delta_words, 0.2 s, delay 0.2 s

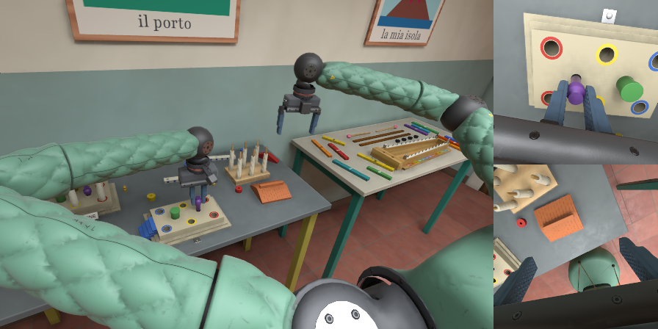R 207 384 862, 0 100 0, 98 0 21, 110. L -102 575 682, 0 100 0, -92 0 -38, 22. Camera 651, 5 53 85, 100 -9 0

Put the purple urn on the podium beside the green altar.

R right 0 tipaway 0 L down 5 near 2 tipaway 0 close 22
